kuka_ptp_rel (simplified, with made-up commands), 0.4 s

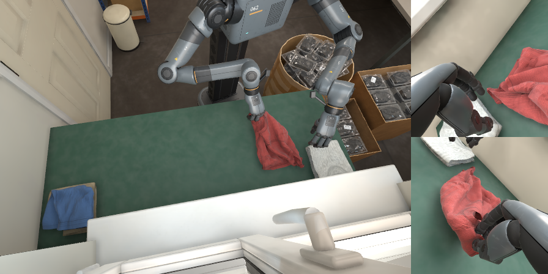R joints 7 54 -42 144 15 -89 67, 409 -151 100, -10 2 -99, 99 -4 -10, 0, tips 18 44 121, 25 60 125, 6 58 125, -13 52 121. L joints 49 39 -54 100 44 -59 26, 631 14 129, 7 -2 -100, -78 62 -7, 41, tips 17 -18 124, 26 -75 125, 6 -75 124, -15 -75 121. Torso joints 644. Base. Camera 743 -566 974, -34 17 -93, 42 91 1

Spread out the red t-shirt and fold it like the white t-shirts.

R: PTP_REL {A1 -4.84, A2 -2.51, A3 -1.13, A4 -0.10, A5 -5.20, A6 1.09, A7 -1.44}
L: PTP_REL {A1 -0.80, A2 0.78, A3 0.03, A4 1.30, A5 0.08, A6 0.40, A7 -0.56}
